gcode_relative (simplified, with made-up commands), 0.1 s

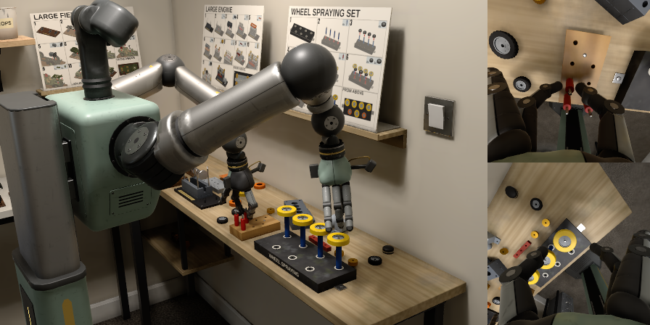R 502 -314 174, 8 -10 -99, -71 -71 2, 67, tips 0 -43 145, 23 99 133, 0 42 147, -23 102 129. L 484 75 60, 13 1 -99, 0 -100 -1, 20, tips 0 20 145, 23 -100 131, 0 -18 146, -23 -102 130. Base. Camera -371 -1229 718, 52 80 -31, 83 -56 -5

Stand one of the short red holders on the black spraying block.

T1 G91 G1 X0.0 Y0.0 Z0.0 A0.0 B0.0 C0.0 S67.9
T2 G91 G1 X0.0 Y0.0 Z0.0 A0.0 B0.0 C0.0 S11.2
T2 M100 (thumb) 0.0 -1.3 0.0
T2 M100 (middle) 0.0 1.4 0.0
